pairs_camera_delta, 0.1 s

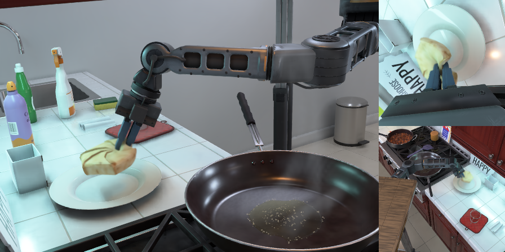R -157 45 963, -40 89 24, 90 34 26, 10. Camera 471, -6 -94 -34

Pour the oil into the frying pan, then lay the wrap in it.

position x=+20 y=-43 z=-30 rotation rx=-0.9 ry=-4.9 rz=+1.9 grip=-4
